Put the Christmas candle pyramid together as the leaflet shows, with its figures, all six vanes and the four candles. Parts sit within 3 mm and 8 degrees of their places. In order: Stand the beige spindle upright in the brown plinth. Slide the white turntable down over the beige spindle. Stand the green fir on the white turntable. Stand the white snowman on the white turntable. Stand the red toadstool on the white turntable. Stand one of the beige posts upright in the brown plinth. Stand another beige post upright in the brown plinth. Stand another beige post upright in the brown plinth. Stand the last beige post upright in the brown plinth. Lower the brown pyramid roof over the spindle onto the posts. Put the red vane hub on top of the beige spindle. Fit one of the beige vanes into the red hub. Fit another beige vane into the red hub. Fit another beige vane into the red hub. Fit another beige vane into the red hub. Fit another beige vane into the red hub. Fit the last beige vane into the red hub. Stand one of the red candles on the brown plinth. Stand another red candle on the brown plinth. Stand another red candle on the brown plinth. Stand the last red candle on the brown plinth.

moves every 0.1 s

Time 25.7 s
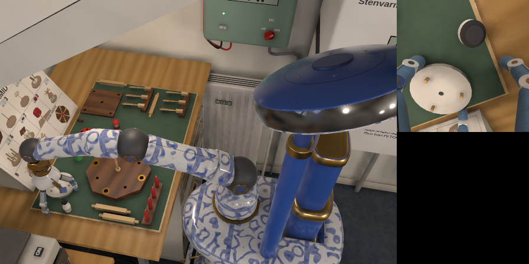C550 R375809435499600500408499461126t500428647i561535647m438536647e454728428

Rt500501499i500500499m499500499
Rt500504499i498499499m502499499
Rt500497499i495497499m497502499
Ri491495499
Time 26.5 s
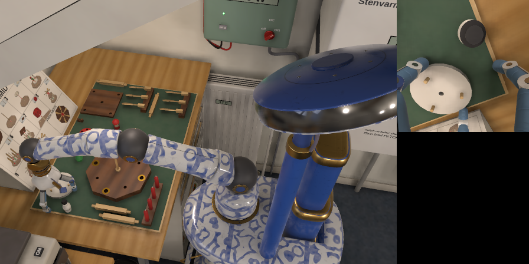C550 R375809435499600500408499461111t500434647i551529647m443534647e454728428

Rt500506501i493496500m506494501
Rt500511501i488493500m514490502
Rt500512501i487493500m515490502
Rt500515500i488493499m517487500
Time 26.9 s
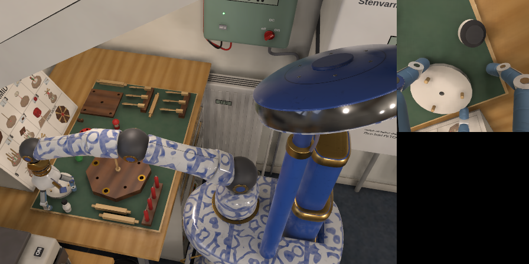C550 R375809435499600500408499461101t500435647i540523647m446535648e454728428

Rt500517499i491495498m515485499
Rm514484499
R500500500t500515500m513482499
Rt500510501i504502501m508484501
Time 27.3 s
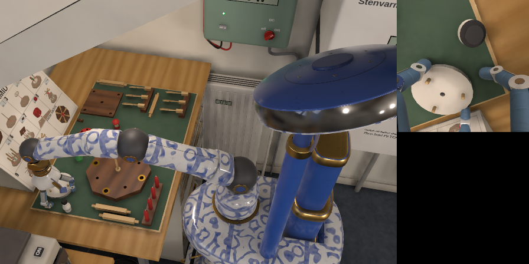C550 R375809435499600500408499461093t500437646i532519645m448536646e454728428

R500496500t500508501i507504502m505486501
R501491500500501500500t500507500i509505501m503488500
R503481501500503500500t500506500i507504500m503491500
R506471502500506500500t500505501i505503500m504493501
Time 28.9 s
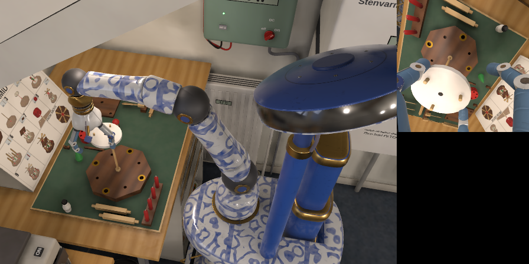C550 R418754452499600500404499528103t500436646i543525647m444534646e495687429

R512509504501508499500t500513501i491495499m516487501
R505508501501504499500t500515500i489494498m518485500
R501505500500501499500
Rt500514500i497498499m513484500
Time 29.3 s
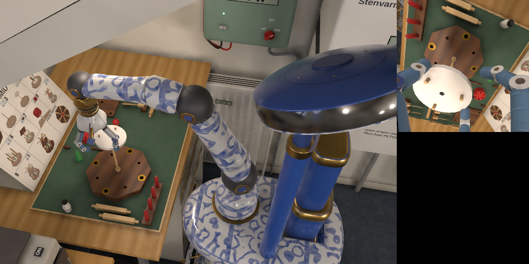C550 R420757453499600500406499533093t500437647i533519645m447535647e497686429

Rt500511501i503502501m508485501
Rt500508500i507504501m505487500
Rt500506500i509505501m502490500
R499501499502500498500t500505501i508504501m503492501
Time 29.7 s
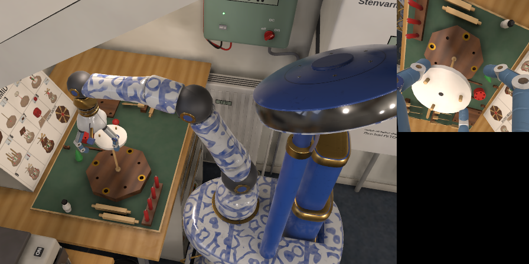C550 R420757453500600500406500533100t500437646i540523646m444534646e497686429

R498503499504500495500t500504501i506503501m504494501
R498505499504500494500t500507500i501501500m507492501
R499506499504500495500t500510500i494497499m513489501
R499506500t500514500i489494498m518485500
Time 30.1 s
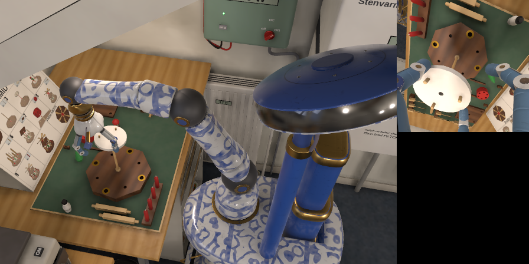C550 R419759453507600506406504533100t500437646i539523646m445534646e493688428

R500506500
R500505500t500514500m515484500
R500504500t500511501i501501501m510485501
R500504500t500509500i506503501m506487501
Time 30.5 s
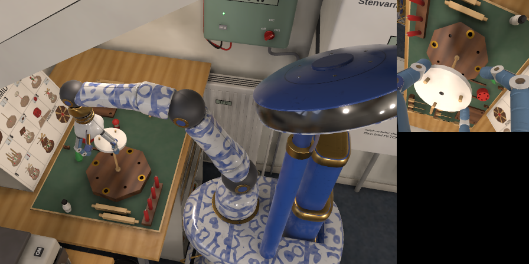C550 R419761453507600506406504533094t500437646i534520646m447535646e493688427

R500503500t500507500i508504501m504489501
R500503500500500499500t500506501i507504501m503491501
R500504500501500499500t500505501i506503501m503493501
R500503500501500499500m504493501
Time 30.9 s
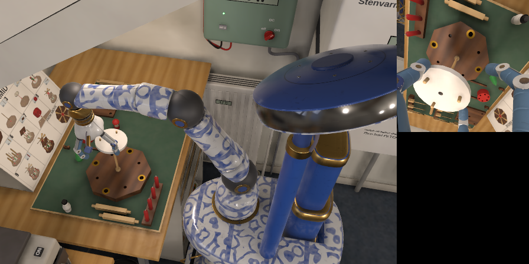C550 R419763453508599507406505533102t500436646i542524647m444534646e492688427

Rt500509501i498499500m510490501
Rt500513501i491495499m515487501
Rt500515500i489494498m518486500
R500499500m517485500
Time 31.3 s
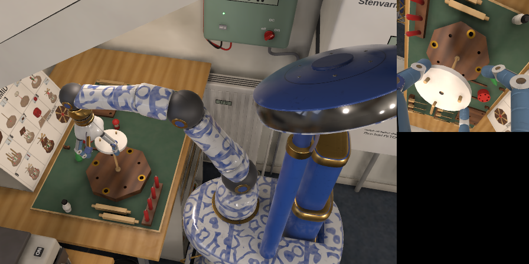C550 R419763453508599507406505533094t500438647i534519646m447535647e492689427

R500497500t500513500i498499499m513485500
R500494500t500510500i504502501m508486501
R500492500501500499500t500507500i507504501m504488501
R500493499502500498500t500506500i508505501m503490501
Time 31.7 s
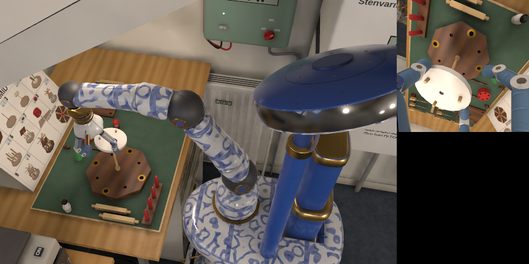C550 R419761453509599508406505533097t500437646i537521646m446534647e492689427

R499497498504500495500t500505500i507504500m503492500
R498500498505500492500t500505500i505503500m503493500
R498503499505500493500t500508501i499500500m508491501
R499504499503500496500t500511501i494496500m513487501
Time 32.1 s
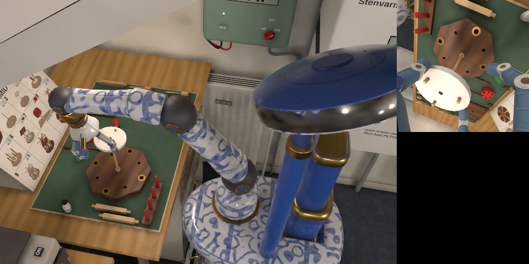C550 R419761452517597515407511534101t500437646i541524646m444534646e487691425

Rt500513501i490494499m517485501
R500501500t500514500i491495499m517485500
Rt500513500i496498499m514486500
Rt500510500i503502500m508487500
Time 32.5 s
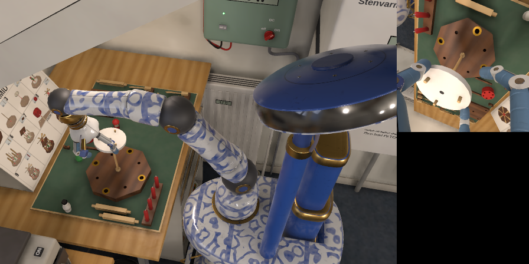C550 R419762452517597515407511534093t500437646i533519645m448535647e487692425

Rt500507500i508504501m503489500
R500501500t500506500i509505501m502491500
R500503500t500505501i507504501m503493501
R500504500t500504501i505503500m504494501
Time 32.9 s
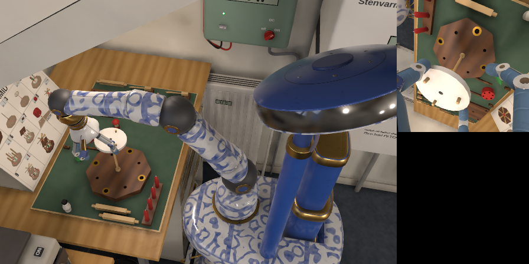C550 R419763452517597515407511534102t500437646i542524647m444534646e487692425

R500504500t500506501i501501500m506492501
R500504500501500499500t500509500i495497499m511489501
R500504500501500498500t500512500i489494499m516488501
R500503500t500513500i490494499m517487500
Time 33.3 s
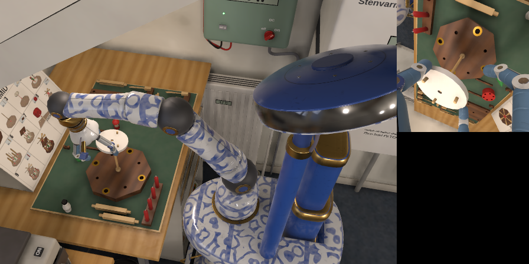C550 R419764452519597516407512534096t500439647i538522646m447533647e486692424

Rt500516500i491495499m517486500
Rt500513500i498499500m511486500
Rt500510500i503502501m507487500
Rt500507500i508504501m504490500
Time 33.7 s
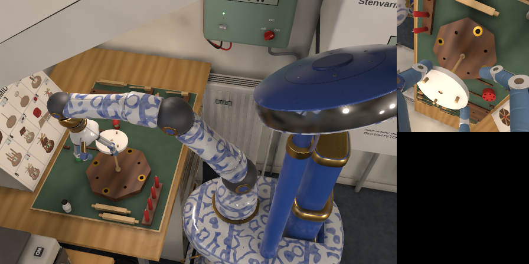C550 R419764452519597516407513534091t500440647i534519646m448534647e485692424

R501497500t500506500i508504501m503491500
R501494500t500505500i506504500m504492500
R500492500i504503500m504493500
R500492500501500499500i509505500m503498500
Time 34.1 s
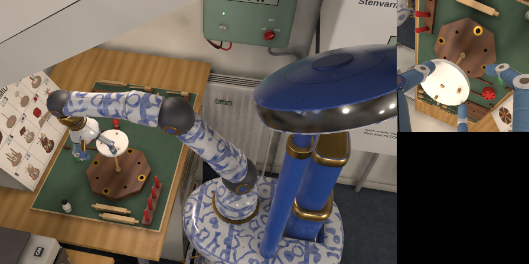C550 R419762452519597516407513534091t500444646i541524646m450528646e486692425

R500495500504500496500
R499499500505500495500
R499501499
Ri501501500
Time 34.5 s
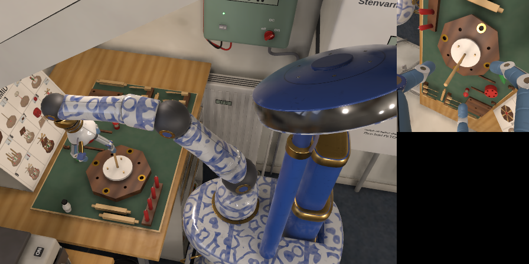C550 R419761452523595521407515535095t500444646i548527646m452528646e483694423

Rt500499500i501501500m499500500
Rt500494500i506504500m495503500
Rt500488500i510506500m490506500
Rt500489500i510506500m490506500
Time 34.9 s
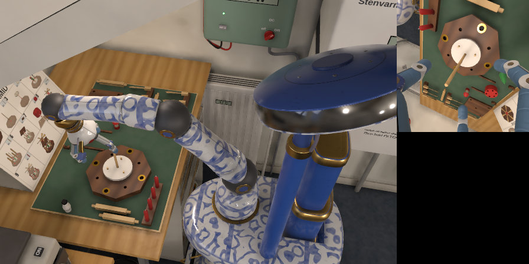C550 R419761452523595521407515535112t500436647i555532647m445532647e483694423

hold
hold
hold
hold
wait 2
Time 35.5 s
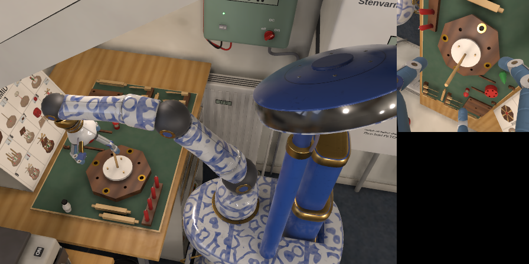C550 R419761452523595521407515535121t500432647i559534647m441534647e483694423

R500497500500501500500
R499494501500502501500t500505500i498499500m503498500
R499490502501507503500t500510500i493496500m507496500
R498488503502513504500t500513500i490494500m511494500
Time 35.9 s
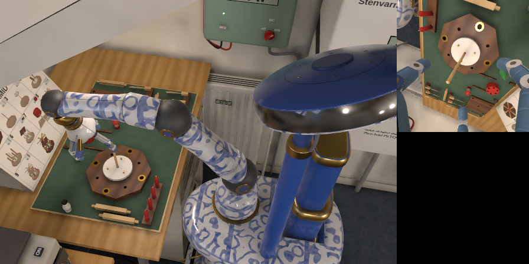C550 R418758453522595520410512541109t500439647i555532647m445532646e484694424

R495488504502519506500t500508500i490494500m511494500
R492491507503523507500t500504500i490494500m511494500
R490496510503525508500t500503500i490494500m511494500
R487501511503525508500t500505500i490494500m510494500
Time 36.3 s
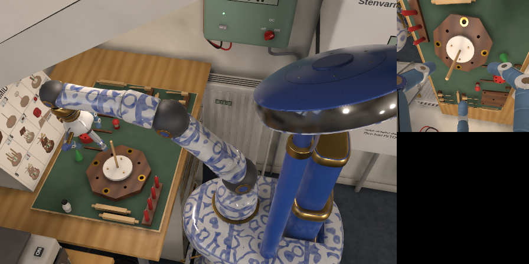C550 R415756455519597517424504565087t500445647i544525647m457525646e482695424

R485505513502525507500t500507500i490494500m510494500
R484508514502524507500t500508500i490494500m510494500
R483511515501524507500t500510500i489494500m510494500
R484513514501522506500t500512500i489494500m510494500
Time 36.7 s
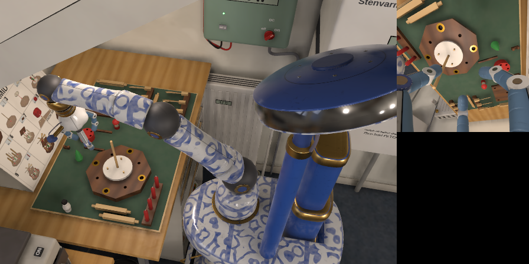C550 R407759461514598512456495590058t500457647i530517647m471517647e476699427

R483515515501522506500t500512500i495498500m504497500
R483516514501521506500t500512500i495497500m504498500
R483517515501521506500t500502499i496498499m504498499
R484518514500520505500t500504498i490494497m510495497
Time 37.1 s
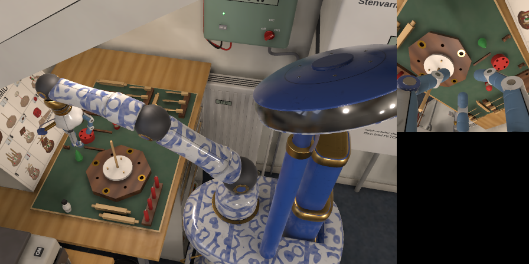C550 R400766466510599509487492599042t500468646i524514646m476514646e470705430

R484520514500521505500t500504500i499499500m501500500
R485521513500521505500t500504499i497498499m502499499
R486521513500521505500t500499501i504502501m496502501
R486521512499521504500t500499501i501501501m499500501
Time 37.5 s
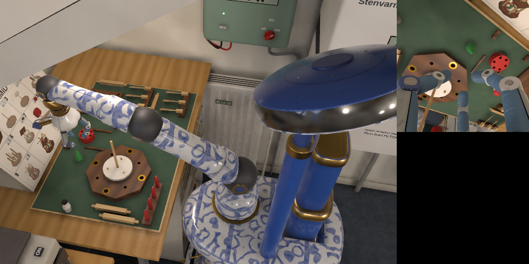C550 R393775471506600505518494598037t500471646i522513646m478513646e464712434

R487522511499522504500t500504500i496498499m504497499
R489522509499523505500t500501501i502501501m498501501
R492522508499523505500t500501501
R494521506499521504500
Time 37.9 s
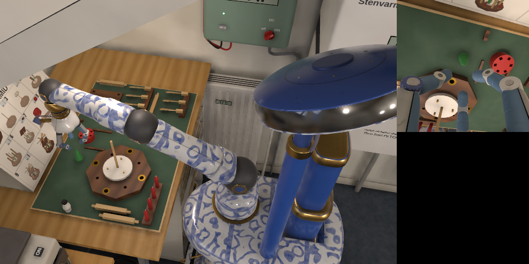C550 R389784475502600502549498587038t500472647i523513647m477513646e460718437

R495521504499518503500
R498518502499514502500t500500499
R499513501499509502500
R499508500
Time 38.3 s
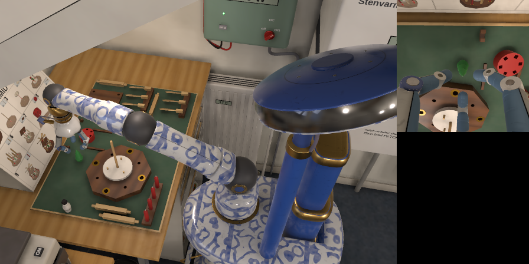C550 R388791476499600500564501577039t500472646i524514647m476514647e459720438

R500504500
hold
hold
hold
R500502500
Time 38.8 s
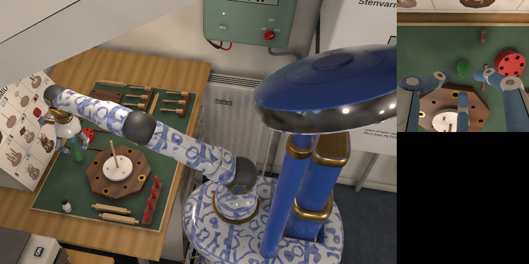C550 R388792476499600500564501577039t500472646i524514647m476514647e459720437

R500506500
R501512500
R501518499
R501519499
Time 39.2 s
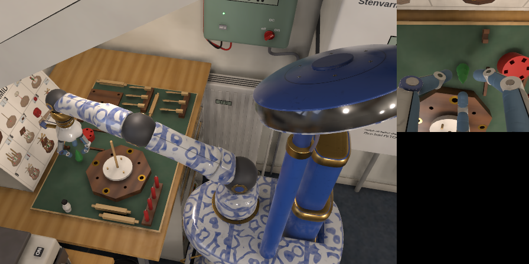C550 R388798475499600500564501577039t500472646i524514647m476514647e458721437

R500518500
R500512501
R500506500
R500502500
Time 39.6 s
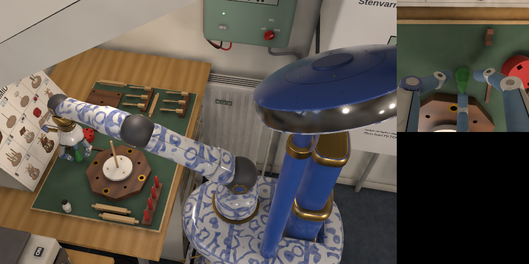C550 R388802476499600500564501577039t500472646i524514647m476514647e457723437

hold
Rt500502500i497498500m503498500
Rt500504500i495497500m505497500
hold
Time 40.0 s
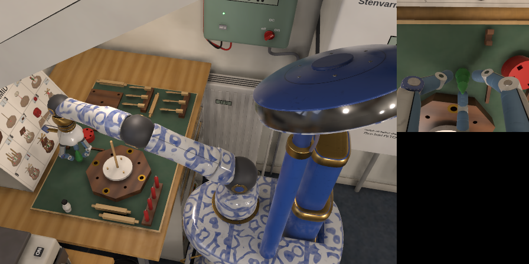C550 R388802476499600500564501577033t500475646i521512647m479512647e457723437

Rt500504501i495497500m505497500
Rt500504501i495497500m505497500
Rt500505500i495497500m505497500
Rt500506500i495497500m505497500
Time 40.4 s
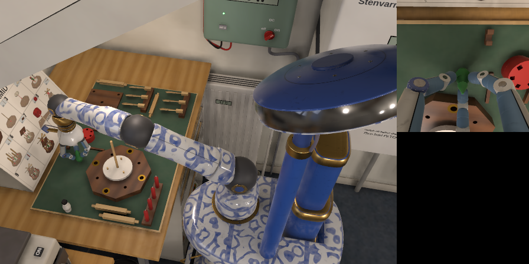C550 R388802476499600500564501577020t500480647i515509647m485509647e457723437

Rt500506500i495497500m505497500
Rt500506500i495497500m505497500
Rt500506499i498499499m501500499
Rt500503498i495497497m505497497
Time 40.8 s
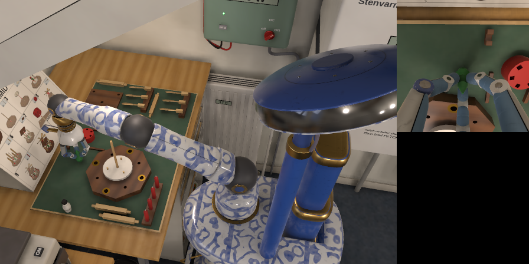C550 R388802476499600500564501577014t500485647i513508648m487508647e457723437

Rt500506497i491495495m509495495
Rt500506496i490494494m510494494
Rt500506497m509495495
Ri491495495
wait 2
R500497500
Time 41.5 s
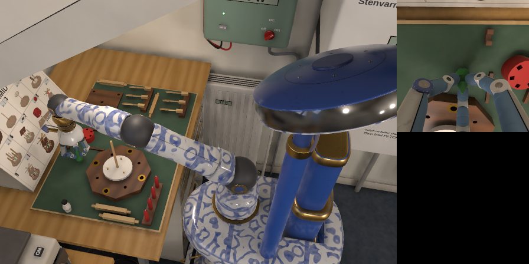C550 R388802476499600500564501577011t500486646i511506646m488507646e457723437

R501492499
R505482499500501500500
R511471498499501500500
R524463496498502500500e519470489
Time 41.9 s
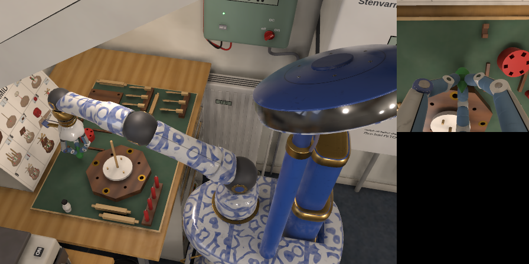C550 R391793475499600499564501577010t500486646i511506646m489507646e460718436

R537459494498502501500i493497496e528459484
R550461492497502501500
R559468491497502500500
R560483490497502499500
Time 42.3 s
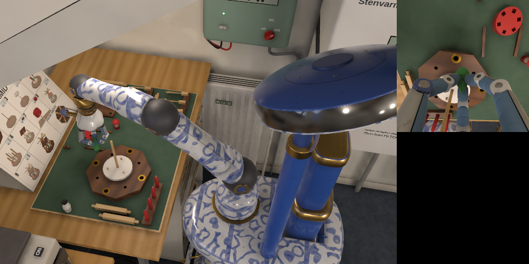C550 R409780473497600496566505575010t500486646i510506646m489507646e475700430

R558495489496502499500
R545508491496502499500
R531516494497502499500
R516517497
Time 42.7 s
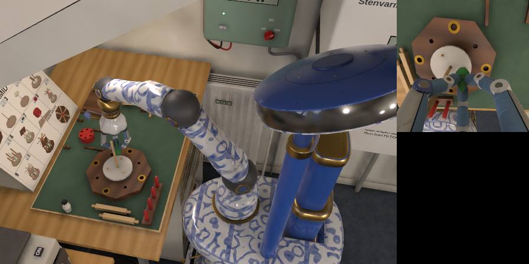C550 R428782470497600491569509572010t500486646i510506646m489507646e489690429

R507511499
R501505500
hold
Rt500506497i493497497m507495496
